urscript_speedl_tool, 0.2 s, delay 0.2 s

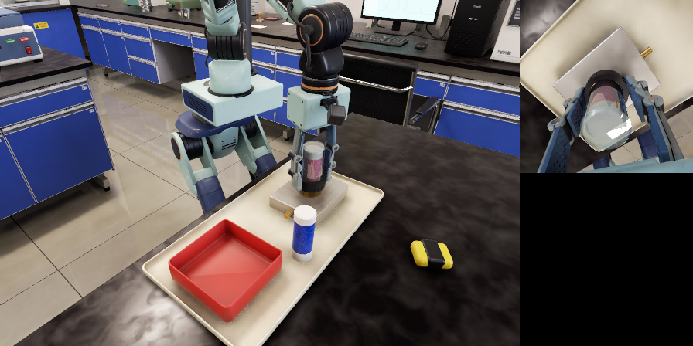R 102 373 554, 1 100 0, -89 1 -45, 58. Camera 445, -1 55 83, 100 1 0

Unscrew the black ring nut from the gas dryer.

speedl(in_tool([0.001, 0.000, 0.008, 0.00, 0.00, -0.01]), a=5)
rq_move(126)
